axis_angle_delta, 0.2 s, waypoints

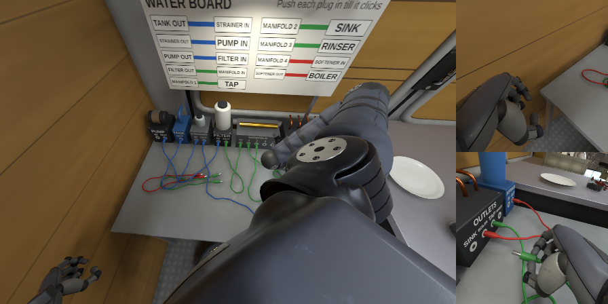R 180 -537 70, 17 -44 -88, -80 -59 13, 2, tips 18 34 106, 18 58 108, 6 44 63, -10 41 57, -22 41 52. L 368 242 152, 18 -46 -87, -93 -36 0, 14, tips 17 -27 106, 17 -67 108, 7 -43 75, -10 -40 66, -22 -39 59. Base. Head -43 54. Camera 103 -50 704, 43 -40 -81, -68 -73 0

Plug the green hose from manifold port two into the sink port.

right position: 1.3 -3.5 -1.4; rotation: 0.01 0.27 0.96 4.8; gripper: 0.0; thumb: 0.1 1.1 -0.5; index: 0.2 -1.3 -0.7; middle: 0.0 0.0 0.0; ring: -0.1 0.0 0.0; little: 0.0 0.1 0.0
left position: 0.0 0.0 0.0; gripper: 1.4; thumb: 0.0 0.0 0.0; index: 0.0 0.1 0.0; middle: 0.0 0.0 0.0; ring: 0.0 0.0 0.0; little: 0.0 0.0 0.0
head: 0.2 0.0
